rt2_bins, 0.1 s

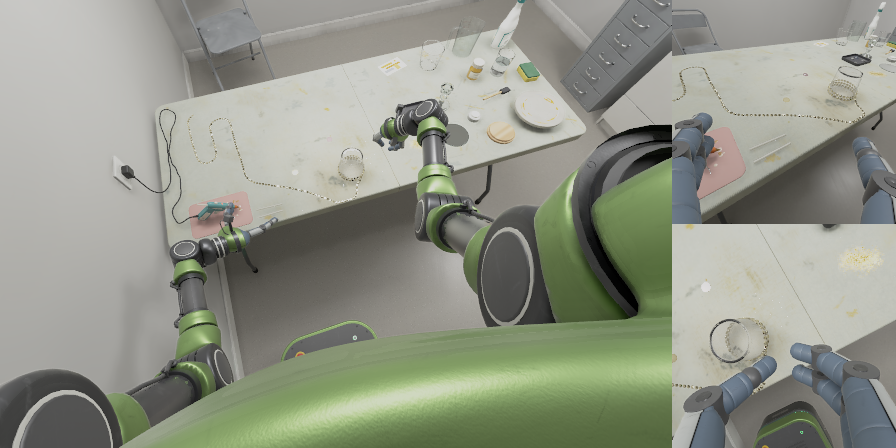R 678 -395 214, 32 -5 -95, -41 -91 -9, 13, tips 0 -16 145, 12 14 146, -12 14 146. L 569 104 189, 74 -51 -43, -57 -82 0, 126, tips 0 75 145, 12 -74 147, -12 -74 147. Camera 91 -19 1044, 39 -13 -91, -31 -95 0

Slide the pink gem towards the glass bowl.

0 130 126 128 136 127 116 228 128 128 128 128 128 128 128 128 128 128 128 128 128 128 128 0 128 128 128 128 128 128 128 128 128
